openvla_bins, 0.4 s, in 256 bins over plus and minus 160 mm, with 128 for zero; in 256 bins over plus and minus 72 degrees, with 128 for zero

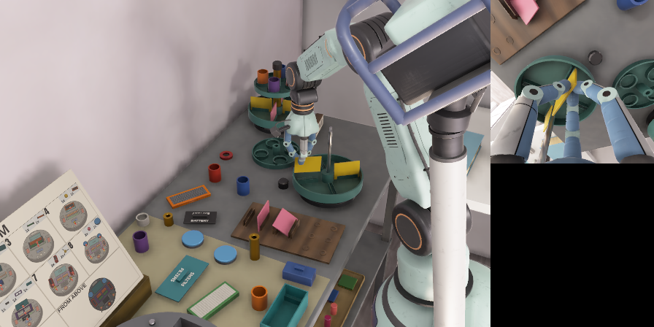R 153 -16 1567, 2 83 55, -9 -55 83, 1, tips 0 -11 147, 6 5 146, -6 4 146. Base. Camera 1025, -3 -81 -58

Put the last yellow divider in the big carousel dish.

129 127 129 129 124 126 0 128 128 128 128 128 128 128 128 128 128 128 128
